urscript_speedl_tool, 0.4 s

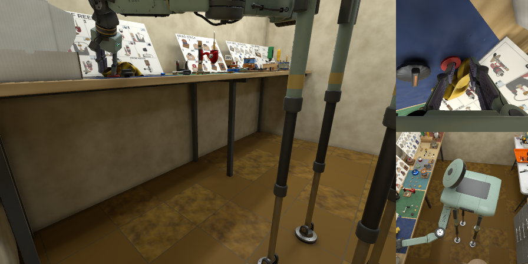R -347 -11 803, -31 78 54, -91 -40 6, 32. Base. Camera 802, -1 30 95, 100 2 0

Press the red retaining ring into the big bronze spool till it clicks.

speedl(in_tool([0.067, -0.015, -0.048, -0.27, 0.33, -0.53]), a=5)
rq_move(188)
set_base([0.000, 0.000, 0.000])
